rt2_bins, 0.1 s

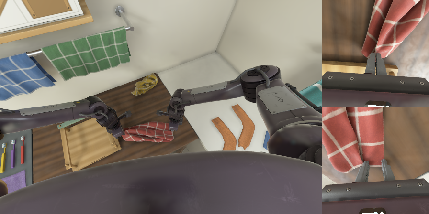R 404 -124 793, -1 0 -100, 96 -29 -1, 29. L 398 177 833, 2 -7 -100, -94 -33 1, 2. Base. Head -8 60. Camera 122 -9 1557, 49 -7 -87, -14 -99 0

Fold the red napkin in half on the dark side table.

0 128 128 127 130 128 128 203 128 128 128 128 128 128 248 128 128 128 128 128
